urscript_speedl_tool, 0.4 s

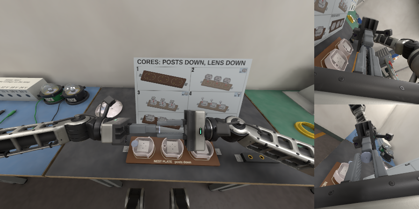R 11 271 163, -100 0 0, 0 -71 71, 23. L -15 270 165, 100 0 0, 0 -70 -71, 5. Base. Head 0 46. Camera 1217, 0 72 70, 100 0 0

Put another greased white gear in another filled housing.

speedl(in_tool([0.000, 0.000, 0.000, 0.00, 0.00, 0.00]), a=5) # right
rq_move(255) # right
speedl(in_tool([0.000, 0.000, 0.000, 0.00, 0.00, 0.00]), a=5) # left
rq_move(211) # left
set_base([0.000, 0.000, 0.000])
set_head([0.00, 0.00])
